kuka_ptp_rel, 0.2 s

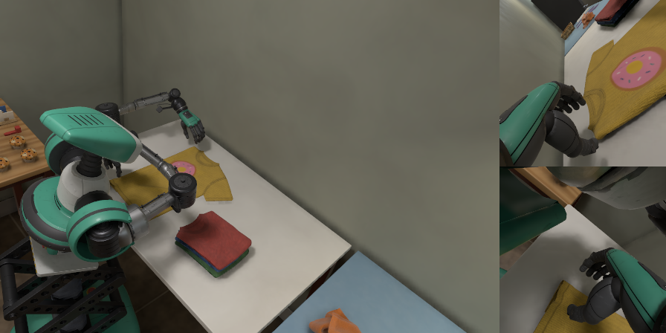R joints 109 -12 -87 99 91 -61 7, 232 261 73, 2 -11 -99, -27 96 -11, 60, tips 15 9 124, 21 85 125, 4 84 126, -13 85 122, -28 88 109. L joints 92 57 -66 51 128 -82 -87, 634 383 74, 20 -21 -96, -24 94 -26, 61, tips 15 -9 124, 21 -85 125, 4 -84 125, -13 -85 121, -27 -87 109. Torso joints 142. Base. Camera -71 -1031 1197, 48 63 -61, 86 -48 18

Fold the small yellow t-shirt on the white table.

R: PTP_REL {A1 -0.23, A2 1.41, A3 0.07, A4 1.45, A5 -0.21, A6 0.23, A7 0.06}
R: GRIP(60.3)
L: PTP_REL {A1 0.00, A2 0.01, A3 -0.07, A4 1.38, A5 -0.50, A6 0.82, A7 1.08}
L: GRIP(60.7)
